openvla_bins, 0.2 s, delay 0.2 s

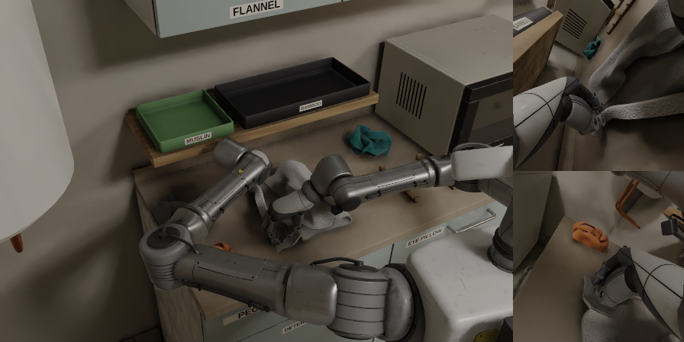R 66 179 1386, -10 80 59, -99 -1 -16, 0, tips 20 53 126, 24 62 132, 7 67 132, -11 71 131. L -10 35 1511, -18 55 81, -74 47 -48, 1, tips 17 -44 134, 25 -61 135, 6 -62 136, -11 -55 132. Base. Camera 996, -1 -80 -61

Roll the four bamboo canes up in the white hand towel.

128 128 128 128 128 128 59 126 115 134 129 137 132 128 132 130 128 130 128 128 128 128 128 128 128 0 128 128 128 128 128 128 128 128 128 128 128 128 128 128 128
